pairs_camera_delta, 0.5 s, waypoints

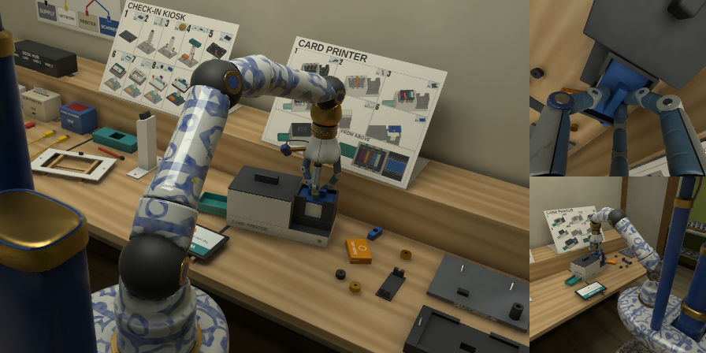R 129 34 1363, -5 88 47, 29 -44 85, 17, tips 0 -20 145, 11 10 143, -10 10 143. Base. Camera 817, 7 -86 -50

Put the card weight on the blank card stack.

position x=+1 y=-39 z=-27 grip=+15 thumb thumb_x=+0 thumb_y=-7 thumb_z=+2 index index_x=+11 index_y=+3 index_z=+3 middle middle_x=-12 middle_y=+3 middle_z=+3 | base forward=+0 left=+0 turn_left=+0.0
